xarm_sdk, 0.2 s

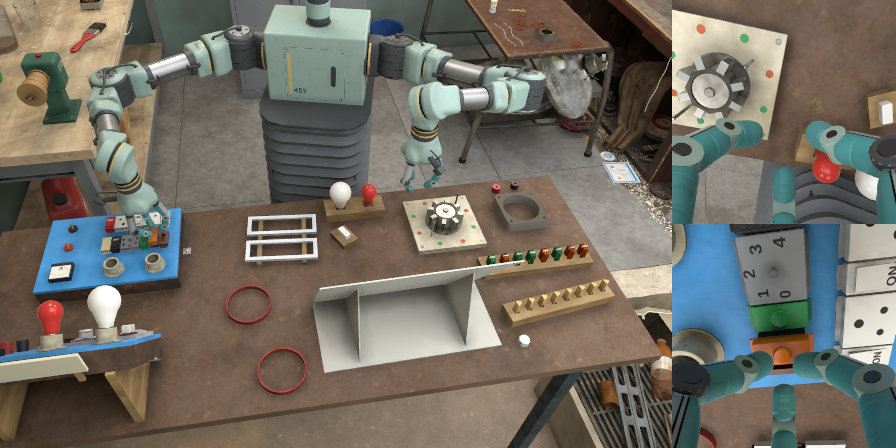R 528 -363 900, -3 10 -99, -94 35 6, 18, tips 0 -18 146, 14 8 145, -15 9 146. L 388 292 1005, -2 0 -100, 83 -55 -2, 36, tips 0 26 147, 23 -13 147, -23 -13 147. Base. Camera 1386 199 1903, -68 -7 -73, -11 99 1
right.set_servo_cartesian([528.2, -363.4, 899.9, 176.4, 4.9, -110.8])
right.set_gripper_position(109)
right.move_thumb(0.0, -17.6, 145.6)
right.move_index(13.9, 8.3, 145.3)
right.move_middle(-15.2, 8.8, 145.6)
left.set_servo_cartesian([387.5, 292.4, 1005.1, -178.7, 0.6, 56.6])
left.set_gripper_position(217)
left.move_thumb(0.0, 26.3, 146.8)
left.move_index(22.7, -12.9, 146.9)
left.move_middle(-22.5, -12.9, 147.1)
base.move(0.0, 0.0, 0.0)

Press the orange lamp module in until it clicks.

right.set_servo_cartesian([528.1, -362.5, 894.6, 176.3, 6.7, -105.1])
right.set_gripper_position(47)
right.move_thumb(0.0, -11.6, 143.6)
right.move_index(6.9, 4.3, 142.3)
right.move_middle(-8.2, 4.9, 142.6)
left.set_gripper_position(215)
left.move_thumb(0.0, 26.8, 147.2)
left.move_index(23.3, -12.9, 147.2)
left.move_middle(-22.5, -12.7, 147.1)
base.move(0.0, -0.1, 0.0)
